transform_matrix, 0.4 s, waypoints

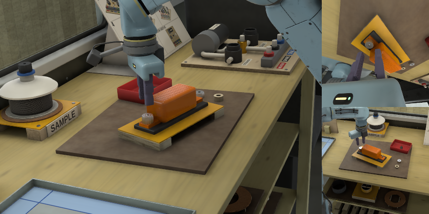R 565 -54 963, 0 0 -100, 70 -71 0, 27. Camera 97 807 1331, 42 -83 -38, -90 -43 -6
matrix: 0.712 0.702 0.005 0.565 0.702 -0.712 -0.002 -0.054 0.002 0.005 -1.000 0.963; gripper: 0.027

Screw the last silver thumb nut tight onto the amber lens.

matrix: 0.287 0.958 0.006 0.560 0.958 -0.287 0.002 -0.106 0.003 0.005 -1.000 0.982; gripper: 0.032
